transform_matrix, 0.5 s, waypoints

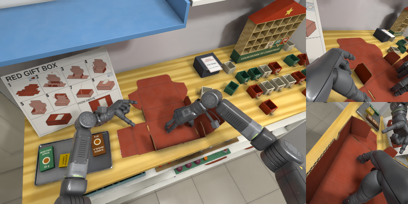R 532 -106 15, 2 3 -100, 1 100 3, 96, tips 15 -12 123, 24 106 124, 6 106 125, -10 40 66, -22 39 60. L 622 95 73, -22 -82 -53, -97 26 0, 71, tips 15 12 123, 15 -106 124, 6 -43 74, -10 -40 66, -21 -39 60. Base. Camera 188 117 795, 55 -14 -83, -22 -97 2
right matrix: -1.000 0.007 0.018 0.532 0.008 0.999 0.032 -0.106 -0.018 0.032 -0.999 0.015; gripper: 0.096; thumb: 0.015 -0.012 0.123; index: 0.024 0.106 0.124; middle: 0.006 0.106 0.125; ring: -0.010 0.040 0.066; little: -0.022 0.039 0.060
left matrix: -0.139 -0.966 -0.218 0.622 -0.516 0.259 -0.817 0.095 0.845 -0.001 -0.534 0.073; gripper: 0.071; thumb: 0.015 0.012 0.123; index: 0.015 -0.106 0.124; middle: 0.006 -0.043 0.074; ring: -0.010 -0.040 0.066; little: -0.021 -0.039 0.060
base: 0.000 0.000 0.000

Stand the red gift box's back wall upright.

right matrix: -1.000 0.010 0.000 0.530 0.010 1.000 -0.005 -0.106 0.000 -0.005 -1.000 -0.004; thumb: 0.015 -0.008 0.123; middle: 0.002 0.110 0.125; ring: -0.010 0.041 0.066; little: -0.021 0.039 0.059
left matrix: -0.136 -0.966 -0.219 0.618 -0.514 0.257 -0.818 0.058 0.847 0.001 -0.531 0.031; gripper: 0.072; thumb: 0.016 0.012 0.123; index: 0.015 -0.106 0.123; middle: 0.006 -0.044 0.074
